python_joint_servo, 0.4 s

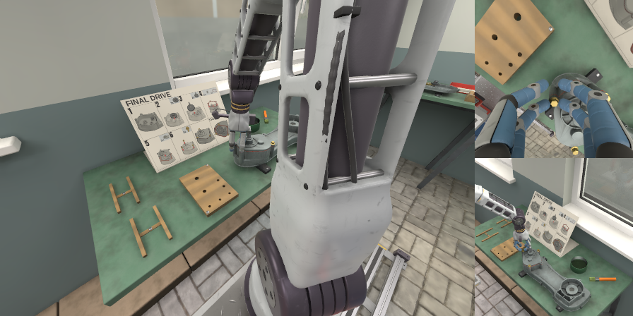R joints 27 10 123 5 43 11, 698 -183 124, 9 2 -100, 74 -67 5, 15, tips 18 -15 147, 18 15 146, -18 15 147, -18 -15 146. Torso joints 328. Base. Head -39 40. Camera 303 136 490, 59 -48 -64, -63 -77 0
arm.servo_j([0.472, 0.167, 2.150, 0.080, 0.757, 0.200])
arm.gripper.move(0.015)
arm.move_thumb(0.018, -0.015, 0.147)
arm.move_index(0.018, 0.015, 0.146)
arm.move_middle(-0.018, 0.015, 0.147)
arm.move_ring(-0.018, -0.015, 0.146)
torso.move(0.328)
base.move(0.000, 0.000, 0.000)
head.move(-0.685, 0.699)

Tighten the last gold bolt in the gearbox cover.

arm.servo_j([0.474, 0.165, 2.151, 0.083, 0.768, 0.028])
arm.gripper.move(0.018)
arm.move_thumb(0.018, -0.017, 0.147)
arm.move_index(0.018, 0.016, 0.146)
arm.move_middle(-0.018, 0.017, 0.147)
arm.move_ring(-0.018, -0.017, 0.146)
